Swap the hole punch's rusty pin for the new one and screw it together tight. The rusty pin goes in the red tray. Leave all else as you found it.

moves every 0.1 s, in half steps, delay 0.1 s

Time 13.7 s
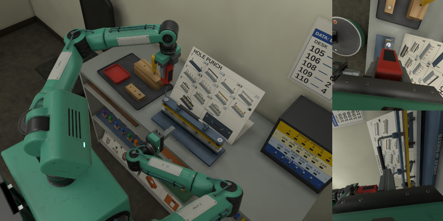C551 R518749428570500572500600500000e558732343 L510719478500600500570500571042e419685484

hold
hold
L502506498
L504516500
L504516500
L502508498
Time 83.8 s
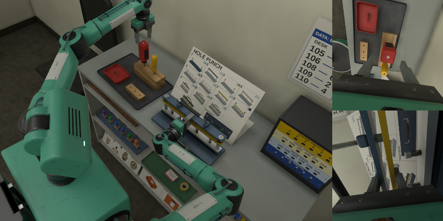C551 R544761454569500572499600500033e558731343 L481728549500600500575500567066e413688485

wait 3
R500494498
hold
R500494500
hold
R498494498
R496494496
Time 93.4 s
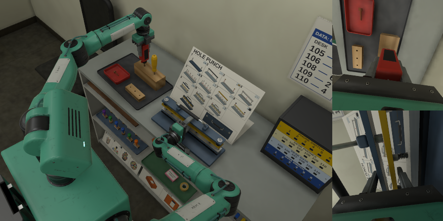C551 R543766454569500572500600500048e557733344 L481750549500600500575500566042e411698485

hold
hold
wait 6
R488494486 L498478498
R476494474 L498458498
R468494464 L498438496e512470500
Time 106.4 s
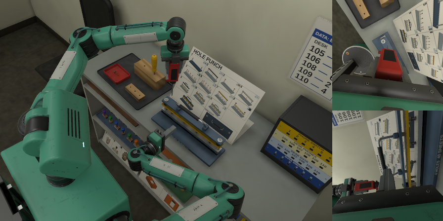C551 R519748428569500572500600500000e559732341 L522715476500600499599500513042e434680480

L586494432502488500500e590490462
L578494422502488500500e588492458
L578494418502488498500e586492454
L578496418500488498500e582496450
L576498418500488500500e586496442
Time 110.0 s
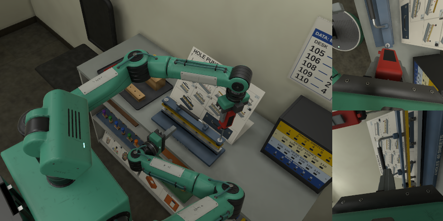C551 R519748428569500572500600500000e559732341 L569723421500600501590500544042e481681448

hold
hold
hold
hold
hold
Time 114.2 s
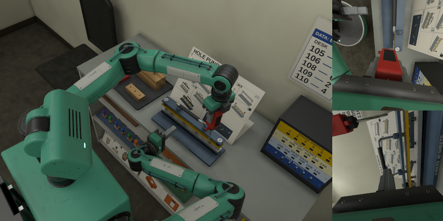C551 R519748428569500572500600500000e559731341 L552719416501600501582499557042e472679457

L418548554498484502500e426532562
L424550562500486502500
L430548562500486502500
L436542554500488500500
L452530540500490500500
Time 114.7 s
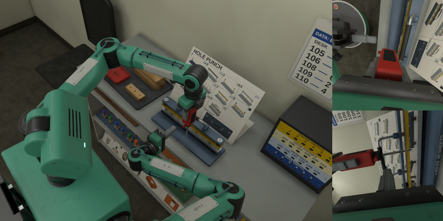C551 R519748428569500572500600500000e559732341 L532732431500600500573500568042e451687473

L468518526
L486508510
L496500502
L500496498502498500500
hold
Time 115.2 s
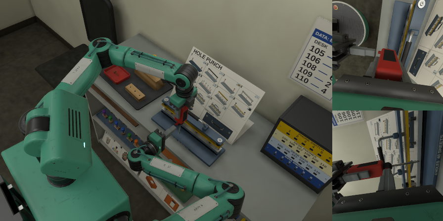C551 R519748428569500572500600500000e559732341 L526736436500600500570500571042e443690478

L498496496500500500500
hold
L494496492
L488494486
L486494482
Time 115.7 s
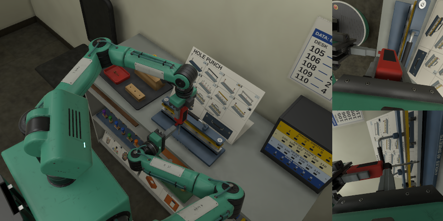C551 R519748428569500572500600500000e559732341 L525736435500600500570500571042e442690478

L486494482
L486494484e500496500
L486494484e502494498
L492496490e500498500
L496496492498500502500e504500498
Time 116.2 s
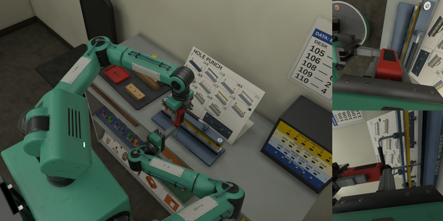C551 R519749428569500572500600500000e559731341 L522736432501600501570499571042e441689478

hold
hold
L508496506
L516494522
L498490546
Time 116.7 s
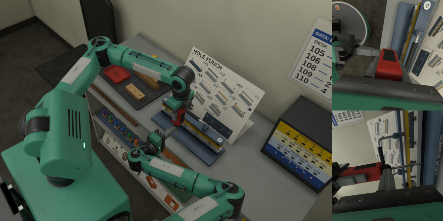C551 R519748428569500572500600500000e559732341 L524735434500600499570501571042e442689478

L466484562
L440480570502502500500
L428476572e418492524
L426476568e410490522
L426478568500502500500
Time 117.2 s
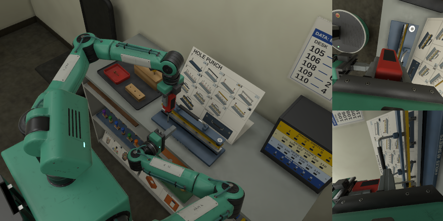C551 R519748428569500572500600500000e559732341 L511732451500600500571500571042e427689483

L428478568
L428478572
L432478574
L436478578502502500500
L442480584e434498498
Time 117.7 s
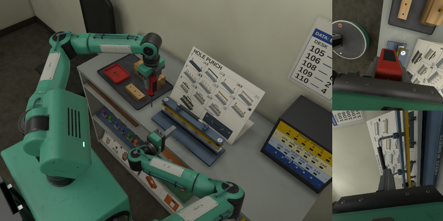C551 R519748428569500572500600500000e559731341 L492727471500600499572501570042e403689485

L448482586500502500500e448496496
L454482588e460500496
L458484592e470498496
L463486596502502500500
L467486598
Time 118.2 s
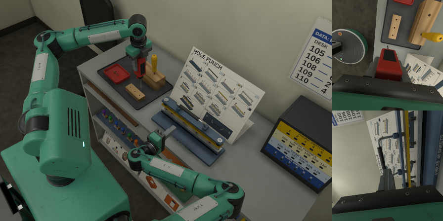C551 R519748428569500572500600500000e559732341 L477723498500600499573501568042e387688484

L471484598502502500500
L473486598
L477488600
L485490598502502500500e528490502
L501494598
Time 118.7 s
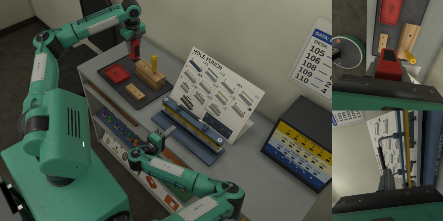C551 R519748428569500572500600500000e559732341 L470721526500600499574501567042e390688484

L522498594502502500500
L540506584
L550508570
L544506548
L530502526
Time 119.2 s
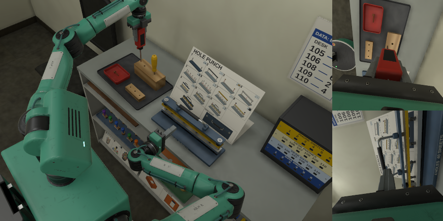C551 R519749429569500572500600500000e559732341 L479723547499600499575501566042e411686485

L514498510
hold
hold
L502496494
hold
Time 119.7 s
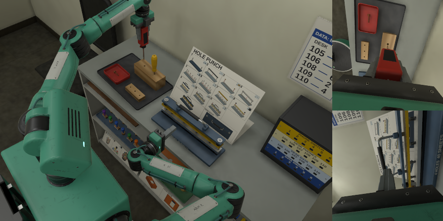C551 R519748428569500572500600500000e559732341 L480724549500600500575501567042e415685485

hold
hold
L502492494
hold
L500494496
hold
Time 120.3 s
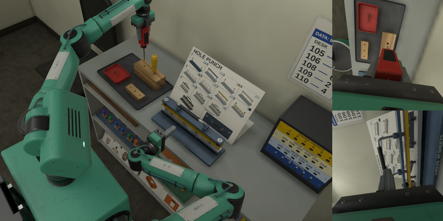C551 R519748428569500572500600500000e559732341 L481724549500600500575501567042e415685484

hold
L498514496
L498532494502502498500
L498538496e494518502
L496534498e498514500
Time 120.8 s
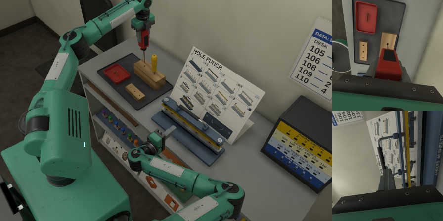C551 R519748428569500572500600500000e559732341 L481729549500600500575500566042e414687485

L498528496e506510502
L500526494
L500532496
L498542496
L498548496
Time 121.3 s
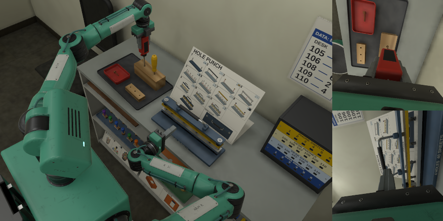C551 R519748428569500572500600500000e559731341 L481740549500600500575500566042e411692485

L500546496
L500534498
L500520498
L498508496
hold
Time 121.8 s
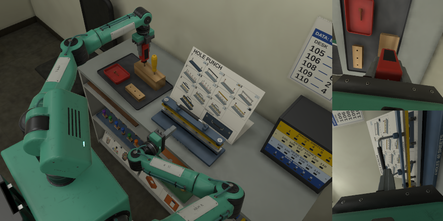C551 R519748428569500572500600500000e559731341 L481750549500600500575500566042e411697485

hold
hold
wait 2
L498492498
hold
L496494498
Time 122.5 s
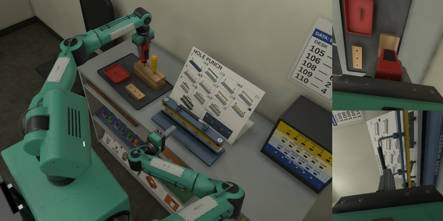C551 R519748428569500572500600500000e559731341 L481749549501600500575500566042e411697485

hold
hold
L498496498502500502524
hold
hold
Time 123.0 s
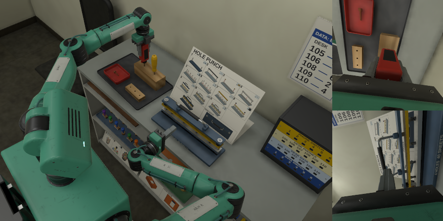C551 R519748428569500572500600500000e559731341 L480749549501600500575499566065e411697485

hold
hold
hold
hold
R500498496500500500540 L498482496
R500498496500500500540 L498462496
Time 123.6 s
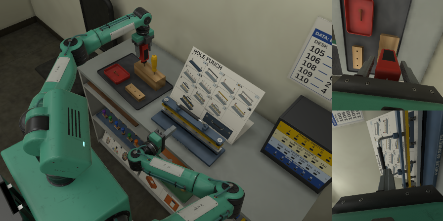C551 R519748428569500572500600500000e559731341 L480749549500600500575500566066e411696485

R500498496502500500540 L500436496
R500498498502500500532 L498418496e520462500
R500498498500500500500 L492404496e514456498
L480406496e504460498
L450426498
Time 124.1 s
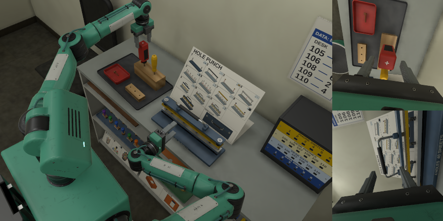C551 R519748428569500572500600500060e559732341 L479730549500600501575499566066e411687485

L420450500
L410468500
L418476498
L442482498
L462486498
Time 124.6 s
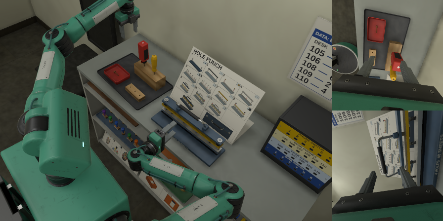C551 R519748428569500572500600500060e559732341 L460719550501600501575499566066e394685485

L482492496
hold
hold
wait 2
R498498496
L500498496
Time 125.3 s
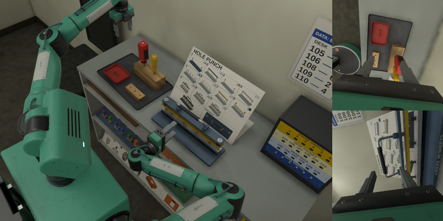C551 R519748428569500572500600500060e559732341 L456718550500600500575500566066e392685484

hold
hold
hold
hold
hold
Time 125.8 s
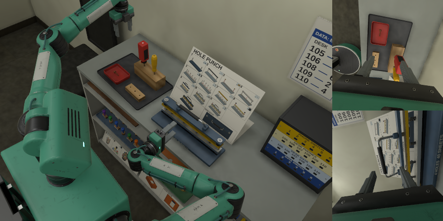C551 R519748428569500572500600500060e559732341 L456718550500600500575500566066e392686484

hold
hold
hold
hold
hold
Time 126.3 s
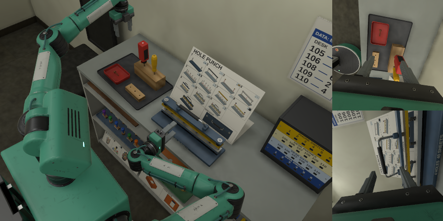C551 R519748428569500572500600500060e559732341 L456718550500600500575500566066e392686484

done
